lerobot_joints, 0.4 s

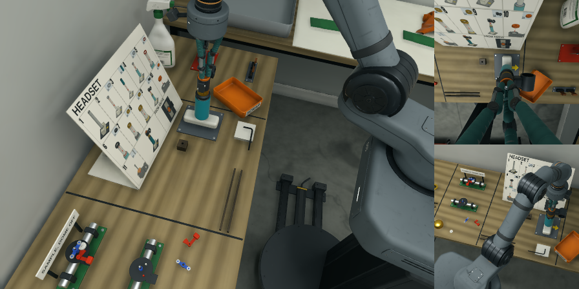R joints 16 -4 39 89 -16 61 96, 614 -134 228, 0 0 -100, 82 -58 0, 8. Torso joints 812. Base. Camera 341 475 792, 19 -56 -81, -90 -42 8
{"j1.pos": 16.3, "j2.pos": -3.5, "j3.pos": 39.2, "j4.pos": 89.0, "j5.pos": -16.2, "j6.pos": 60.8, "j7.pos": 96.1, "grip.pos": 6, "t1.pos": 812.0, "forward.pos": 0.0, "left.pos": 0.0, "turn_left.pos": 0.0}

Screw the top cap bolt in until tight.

{"j1.pos": 9.5, "j2.pos": 5.8, "j3.pos": 39.1, "j4.pos": 88.8, "j5.pos": -16.4, "j6.pos": 61.3, "j7.pos": 141.3, "grip.pos": 0, "t1.pos": 812.2, "forward.pos": 0.0, "left.pos": -0.1, "turn_left.pos": 0.0}
